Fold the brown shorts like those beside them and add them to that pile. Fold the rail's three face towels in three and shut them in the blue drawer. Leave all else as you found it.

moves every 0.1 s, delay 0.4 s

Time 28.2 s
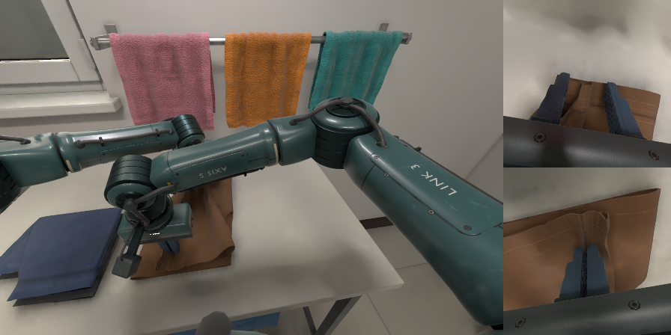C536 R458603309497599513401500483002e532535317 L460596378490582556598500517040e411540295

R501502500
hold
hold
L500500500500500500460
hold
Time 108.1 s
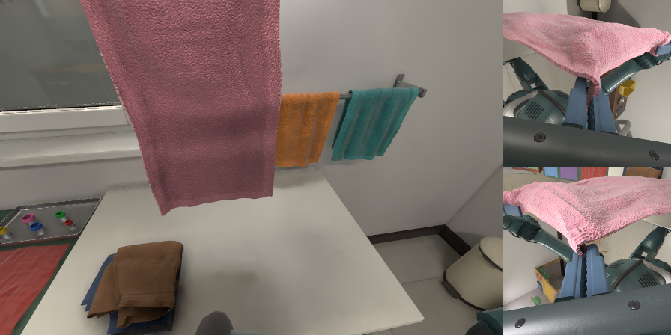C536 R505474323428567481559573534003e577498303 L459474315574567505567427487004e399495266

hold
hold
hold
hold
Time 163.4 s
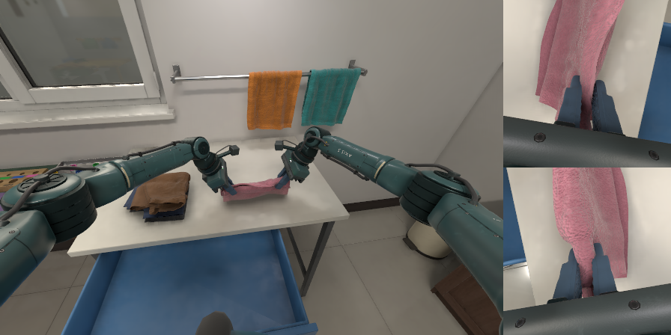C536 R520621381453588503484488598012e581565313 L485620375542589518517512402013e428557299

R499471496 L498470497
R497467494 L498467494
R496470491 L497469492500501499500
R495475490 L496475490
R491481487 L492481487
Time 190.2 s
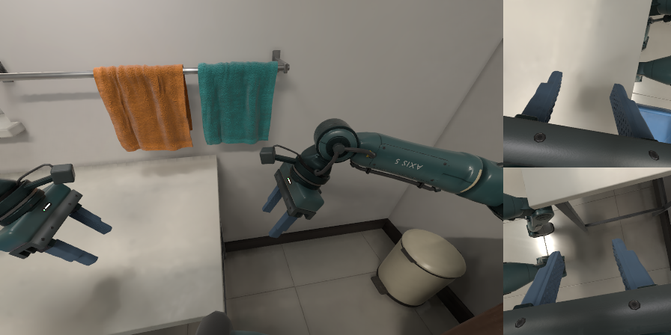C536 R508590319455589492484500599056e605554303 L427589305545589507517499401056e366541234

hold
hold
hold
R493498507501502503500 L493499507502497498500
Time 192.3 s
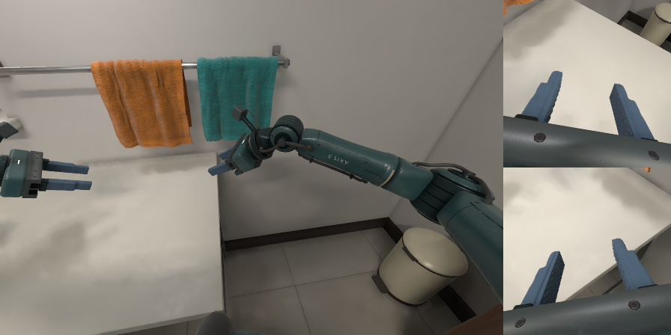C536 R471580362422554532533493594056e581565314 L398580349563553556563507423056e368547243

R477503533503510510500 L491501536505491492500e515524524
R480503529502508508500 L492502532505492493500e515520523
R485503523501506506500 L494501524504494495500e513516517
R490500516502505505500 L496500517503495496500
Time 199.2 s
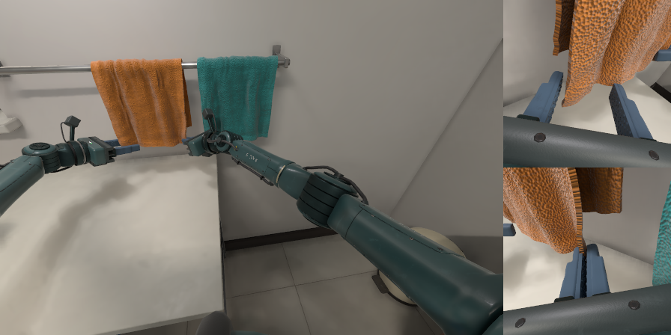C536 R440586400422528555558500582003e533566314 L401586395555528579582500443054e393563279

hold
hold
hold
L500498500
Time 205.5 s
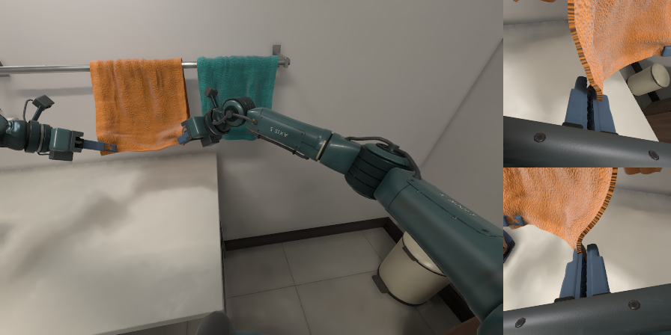C536 R448572374420553528552536578003e555554320 L406572366557557559582468452003e373546258

R505468479489500498500 L503469480488499499500
R505468481490500498500 L504468482490500499500e503482503
R504467483490500499500 L504466483490500499500
R504465484490499499500 L504465484490499499500
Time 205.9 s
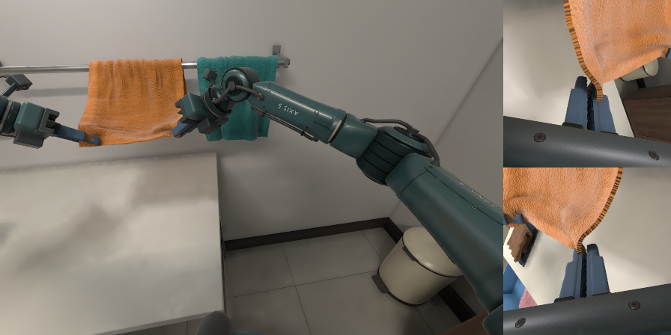C536 R450560363422560517553549570003e558547321 L407560355557566548582458462003e372539254

R504464484490499498500 L504464484491499499500
R505463485490500498500 L504464485491499499500
R505464486491500499500 L503464487491499499500
R504464488492500499500 L504464489491499500500
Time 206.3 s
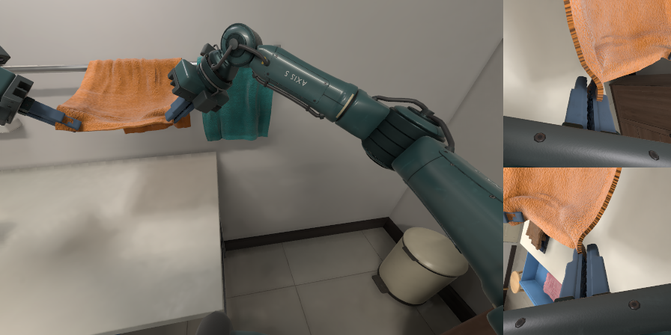C536 R453546355424564508555557561003e558539321 L408546346558573538582451470003e373532255

R504464490494500499500 L504464490493499501500e512477509
R505467491495500499500 L504467491495499501500e511478507
R504471492496500500500 L503471493496499501500e511481506
R503478495497500500500 L503479495497499500500
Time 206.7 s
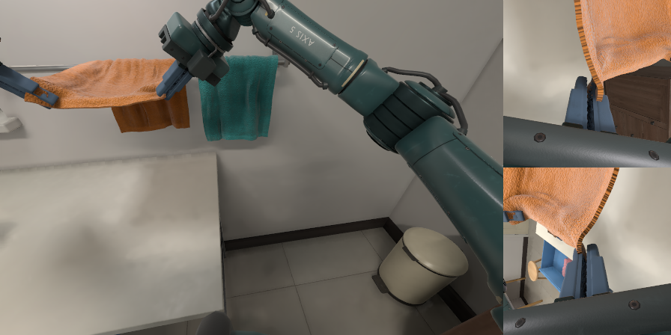C536 R455531348426567498556564553003e555530320 L410531340558576529581446478003e376525258

R502485497498500500500 L502486497498500500500
R501492499 L501492499499500500500
L500497500
hold
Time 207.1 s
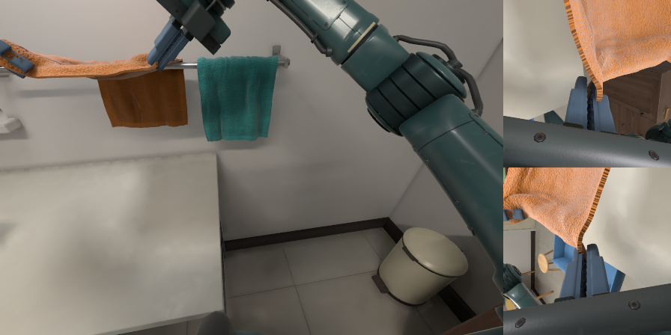C536 R456517345426567493557567548003e552521318 L411517336557579523582446484003e381516262

hold
hold
hold
R500496500e500496500 L500496500e500495500
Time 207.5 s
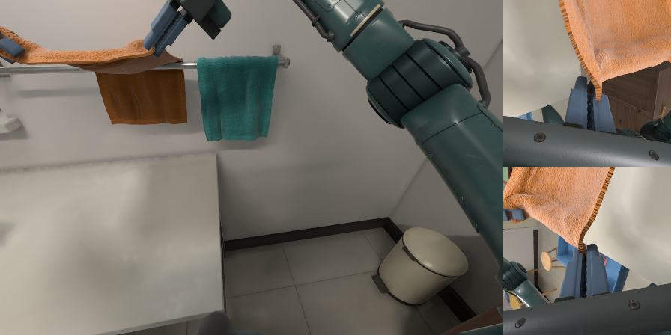C536 R457513344427567492557568547003e551519317 L412513336556580521583446485003e383514263

R500489500e500489500 L500489500e500488500
R500481499e499481500 L500480500e501481501
R500475499e498476499 L500474500e503476502
R500475500e498476499 L500475500e502477502
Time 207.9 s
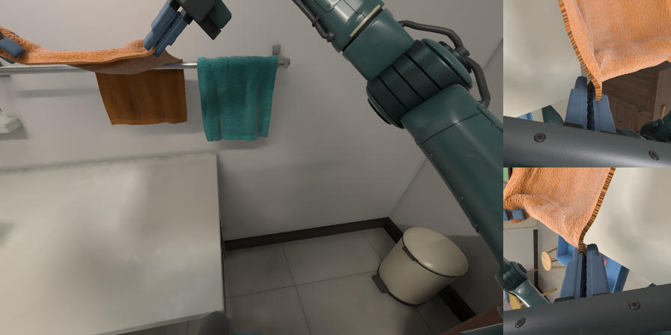C536 R457513344426567492557568547003e551519317 L412513336556580522583446485003e382514263

R501477500e499477500 L500477500e501478501
R501478500e500479500 L500480500e500479500
R500481500e500480500 L500481499e499480499
R500482500e499481500 L500482499e499481500
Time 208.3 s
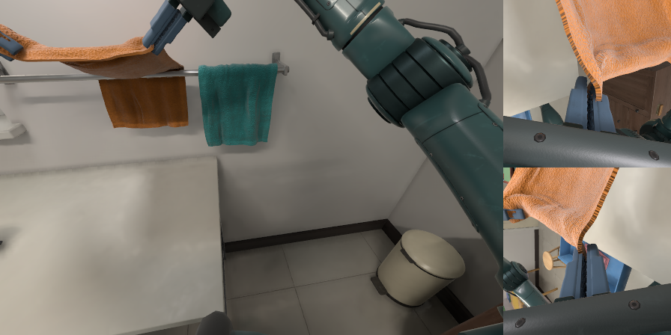C536 R457511344426567492557568547003e550516317 L412511336556580522583446485003e383512263

R500482500e500482500 L499482500e500482500
R500485500e501484501 L500485500e499484500
R500492500e502489502 L500491500e496488498
hold
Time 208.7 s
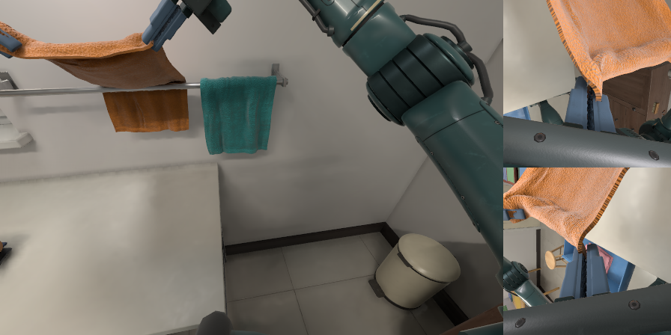C536 R457511344427567492557568547003e550517316 L412511336556580522583446485003e383513263

hold
hold
hold
R501494496499500500500 L501495497499499500500
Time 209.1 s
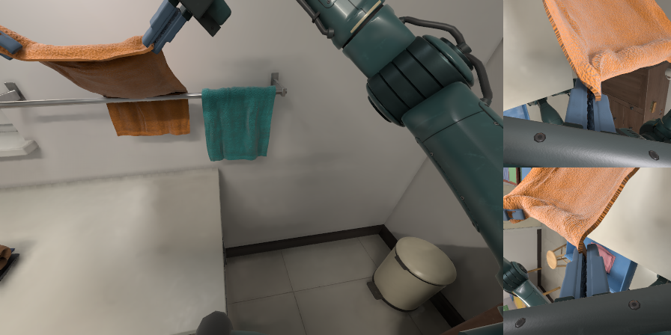C536 R457512344427567492557568547003e551518317 L412512336556580522583446485003e383513263

R503489493 L502491494498499500500
R504484489498500500500 L504486490498500501500
R506482486498500499500 L505483486497500501500
R506481484497500499500 L506482484497499501500
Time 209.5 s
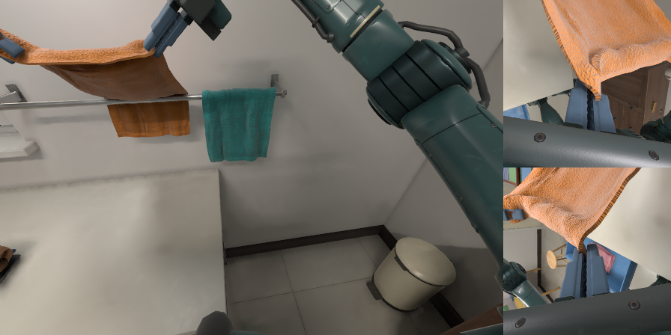C536 R457513344427567492557568547003e551519317 L412513336556580522583446485003e382514263

R506481484497500499500 L506483484497499501500
R506482484497500500500 L506484484497500501500
R507484483497500500500 L506485484497500500500
R508485482 L506486483498499500500
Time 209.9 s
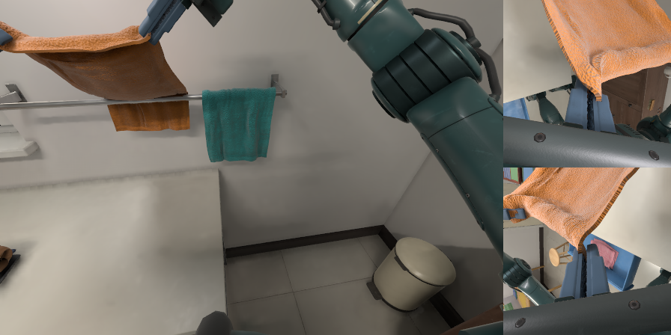C536 R459507340427568490557568545003e551516316 L413508332556581519583446487003e384511262

R507485481 L507486482
R507486481 L507486481
R508487482 L507487481
R508488481 L507488481e498493490
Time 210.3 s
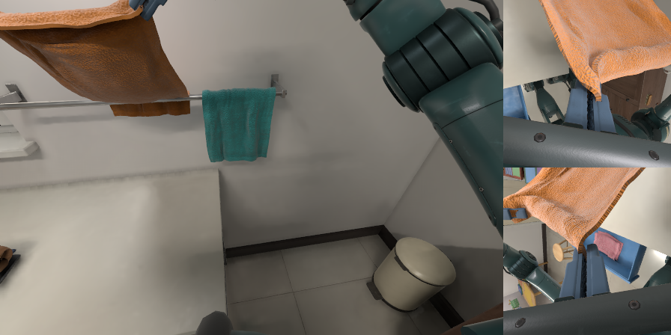C536 R462499332427568487558570542003e553511314 L416500324555582516584446490003e384507260

R508489480 L507488481e498493488
R508490481 L507490482e498494490
R507492484 L506492484e497497491
R506494488 L504494488e498497494
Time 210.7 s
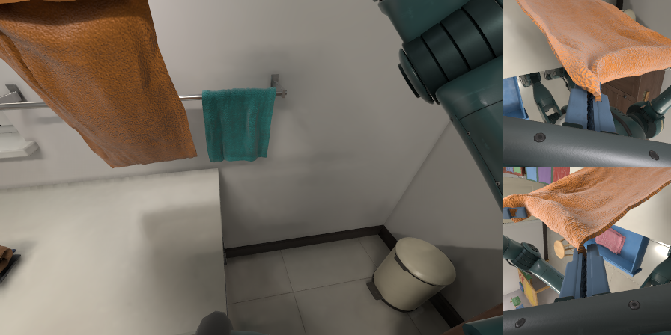C536 R464494325427567487558570542003e556509313 L419495317554582516584446491003e384506258

R504496492 L503496491
R502498496 L502498495
hold
hold
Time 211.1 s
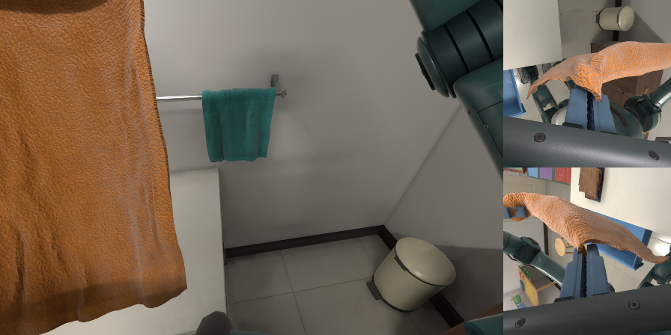C536 R468490317427567487558570542003e559507312 L422491310554582516584446491003e383504253

R500500500
hold
hold
hold
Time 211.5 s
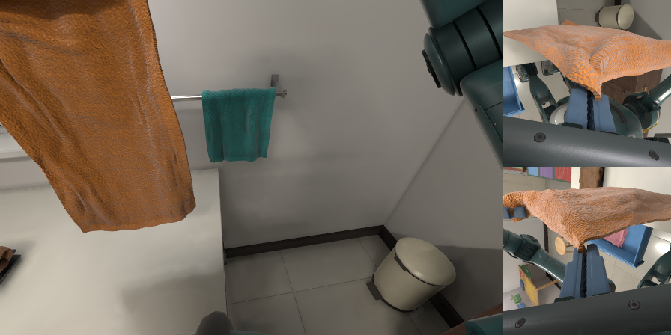C536 R469489315427567487558570542003e560506312 L423490307555582516584446491003e382504252

hold
hold
hold
hold
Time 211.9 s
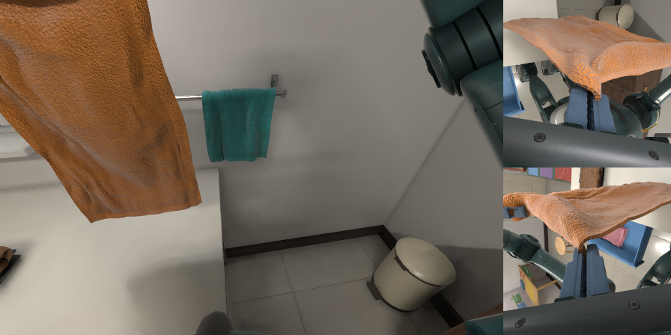C536 R469489315427567487558570542003e560506312 L423490307555582516584446491003e382504252

hold
hold
hold
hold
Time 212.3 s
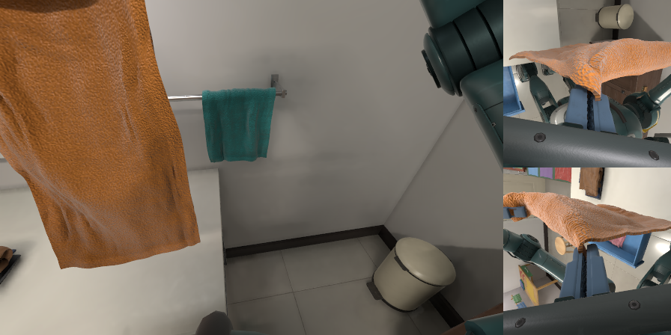C536 R469489315427567487558570542003e560506312 L423490307555582516584446491003e382504252

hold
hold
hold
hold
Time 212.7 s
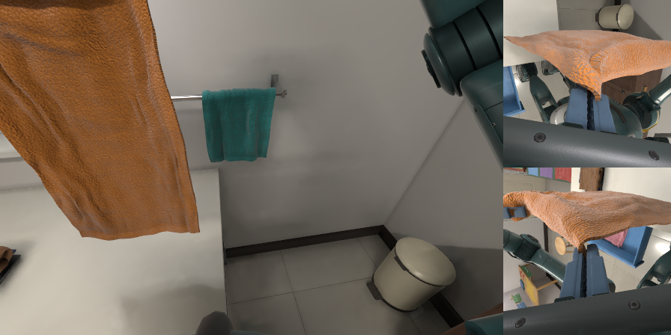C536 R469489315427567487558570542003e560506312 L423490307555582516584446491003e382504252

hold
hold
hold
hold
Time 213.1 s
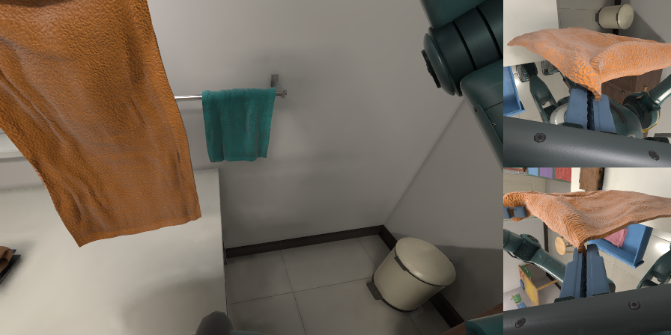C536 R469489315427567487558570542003e560506312 L423490307555582516584446491003e382504252

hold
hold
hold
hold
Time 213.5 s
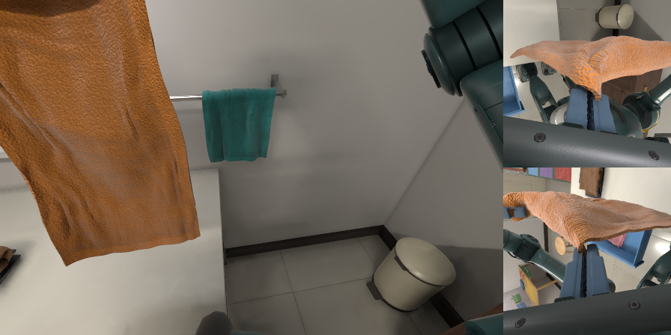C536 R469489315427567487558570542003e560506312 L423490307555582516584446491003e382504252

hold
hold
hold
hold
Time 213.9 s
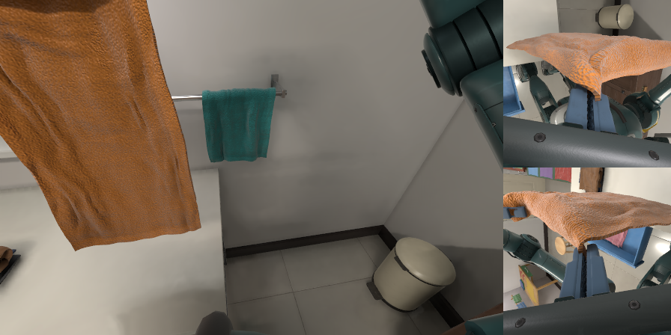C536 R469489315427567487558570542003e560506312 L423490307555582516584446491003e382504252

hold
R503505503498500499500 L502505502498501499500
R506510506496500499500 L504510505496501497500
R508517509493500499500 L506517509494501494500
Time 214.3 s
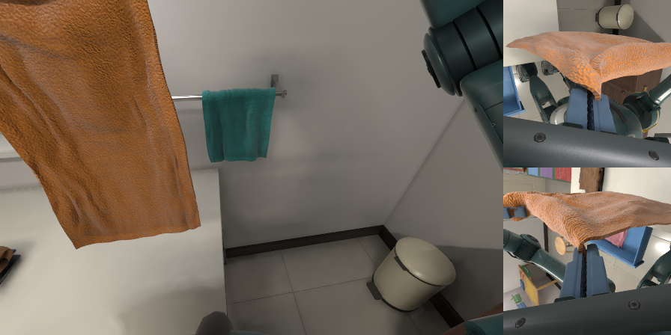C536 R469489315427567487558570542003e560506312 L423490307555582516584446491003e382504252

R509521511492500498500 L508521511493502493500
R509523511491500498500 L508523511492502492500
R508523511491499498500 L507522510492502492500
R508523511491500498500 L506522510492502492500
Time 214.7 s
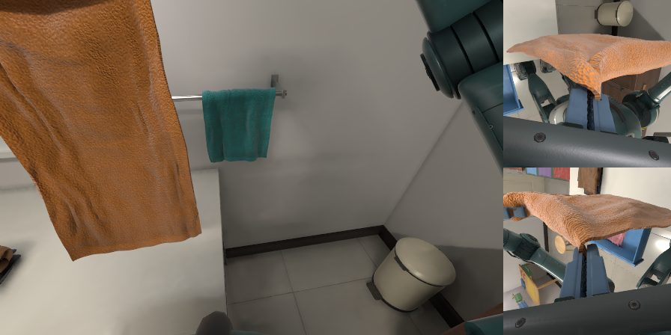C536 R470491316428568485558571540003e561508313 L424492308556581513583444491003e382505253

R507523511491500498500 L505523510492502493500
R505523511491500499500 L505523510492501493500e498510506
R504522511491500499500 L504523510492501494500
R504521509491500498500 L503521509492500494500
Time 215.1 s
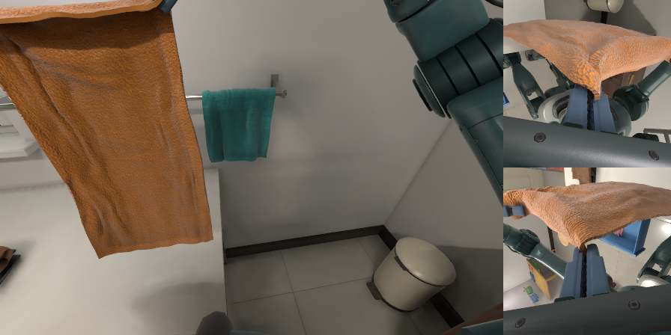C536 R473500321430567477560574531003e564515315 L427501313565576503576435496003e380511256

R503518508493500498500 L502518507493500495500
R502514506495500499500 L501514505495500497500
R502509503496500499500 L500510504497500498500
R501505501 L500505502498500499500
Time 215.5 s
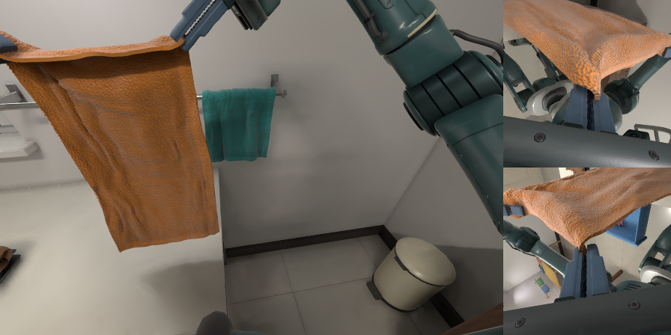C536 R475510325431565468561576521003e565523318 L429511317573568493568427502003e379516259

hold
R500500500
hold
L500499500
